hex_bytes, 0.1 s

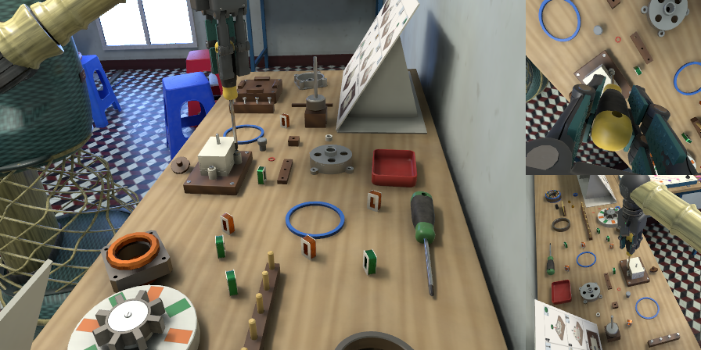R -75 209 738, 0 100 -1, 45 -1 -89, 30. Camera 423, -4 51 86, 100 8 0

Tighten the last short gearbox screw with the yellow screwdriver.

7FE7F38037FC80155ECF6
